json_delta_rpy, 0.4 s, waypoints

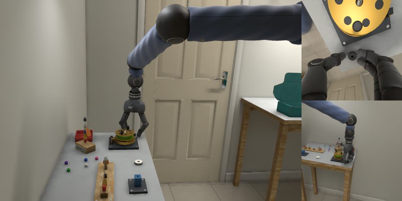R 594 -812 24, 0 0 -100, 77 -64 0, 33, tips 0 -29 176, 15 25 177, -15 28 177. Base. Camera 1007 336 505, -39 -89 -25, -92 39 5

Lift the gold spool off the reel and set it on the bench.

{"arm": {"position": {"x": 9.5, "y": 10.4, "z": 61.2}, "rotation": {"roll": 0.1, "pitch": 0.3, "yaw": 0.5}, "grip": 0.68, "thumb": {"thumb_x": 0.0, "thumb_y": -35.2, "thumb_z": 0.5}, "index": {"index_x": 0.0, "index_y": 37.6, "index_z": 1.0}, "middle": {"middle_x": 0.0, "middle_y": 35.2, "middle_z": 0.8}}}
